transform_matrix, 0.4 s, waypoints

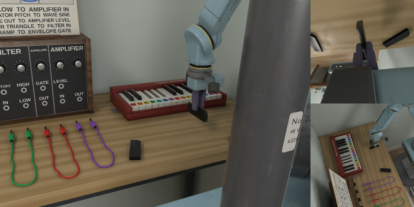R 450 -96 92, 0 0 -100, 5 -100 0, 9. Camera -220 361 415, 84 -41 -37, -42 -91 4
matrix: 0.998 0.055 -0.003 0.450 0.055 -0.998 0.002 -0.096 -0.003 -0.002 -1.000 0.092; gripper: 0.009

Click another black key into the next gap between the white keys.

matrix: 1.000 0.026 0.002 0.605 0.026 -1.000 0.002 -0.065 0.002 -0.002 -1.000 0.099; gripper: 0.000
